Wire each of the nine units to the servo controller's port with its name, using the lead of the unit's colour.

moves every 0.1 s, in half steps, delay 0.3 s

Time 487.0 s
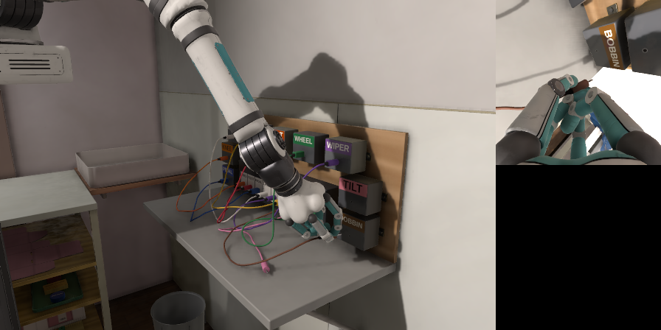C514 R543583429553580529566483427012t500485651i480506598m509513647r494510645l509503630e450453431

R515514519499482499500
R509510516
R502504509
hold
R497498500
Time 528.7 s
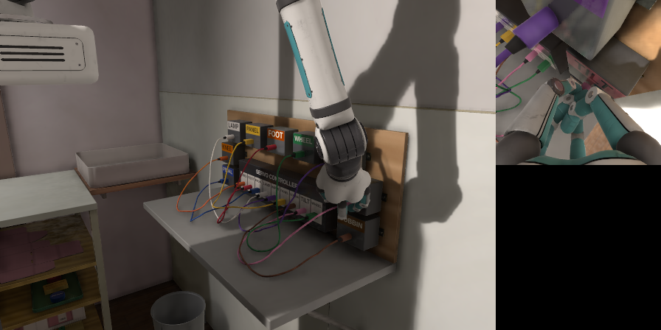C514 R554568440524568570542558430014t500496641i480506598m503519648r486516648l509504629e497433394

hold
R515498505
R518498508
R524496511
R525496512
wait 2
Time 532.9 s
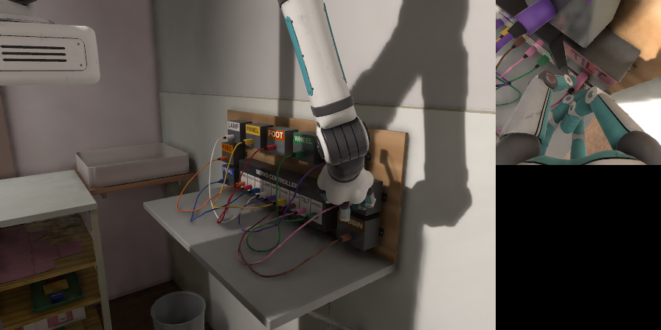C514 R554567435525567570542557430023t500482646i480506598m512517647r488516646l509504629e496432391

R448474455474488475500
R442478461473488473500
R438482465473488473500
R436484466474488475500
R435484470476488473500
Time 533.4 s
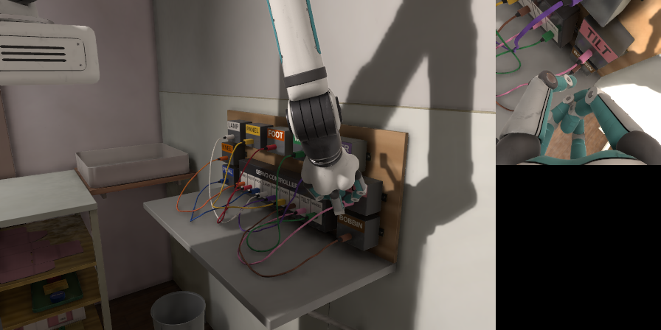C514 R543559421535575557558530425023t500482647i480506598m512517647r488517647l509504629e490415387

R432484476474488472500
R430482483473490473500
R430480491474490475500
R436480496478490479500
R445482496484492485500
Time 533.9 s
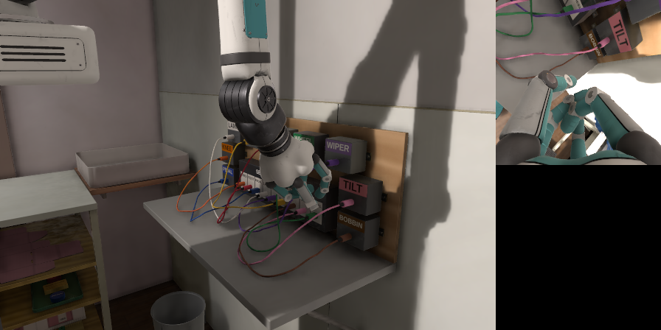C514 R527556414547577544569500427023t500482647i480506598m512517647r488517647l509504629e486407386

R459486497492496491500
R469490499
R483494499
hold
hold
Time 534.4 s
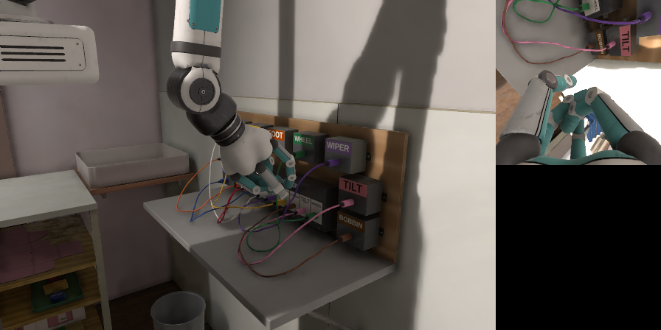C514 R513551413555575536572480433023t500482647i480506598m512517647r488517647l509504629e482402390

hold
hold
hold
hold
hold
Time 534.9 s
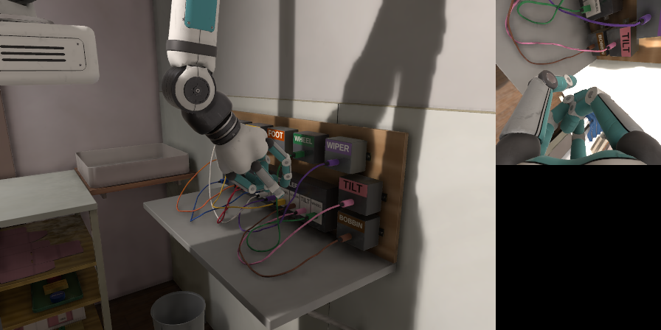C514 R512551413555575536572480433023t500482647i480506598m512517647r488517647l509504629e482402390

hold
hold
hold
hold
hold
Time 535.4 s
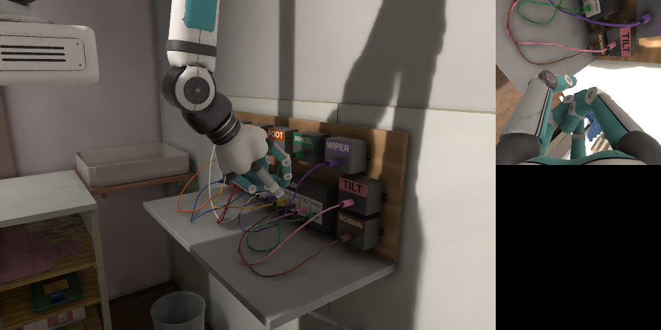C514 R512551413555575536572480433023t500482647i480506598m512517647r488517647l509504629e482402390

done
